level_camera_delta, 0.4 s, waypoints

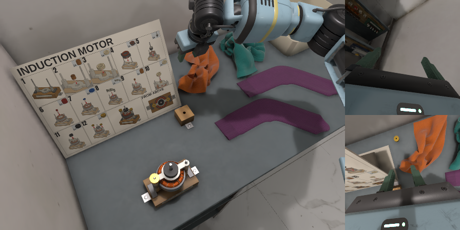R 51 523 566, -17 94 30, 89 2 45, 43. L 197 856 -293, -60 76 25, -33 6 -94, 110. Base. Camera 1507, 0 84 54, 100 0 0

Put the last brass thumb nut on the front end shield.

R503527579513459510500 L500500500 B500500500
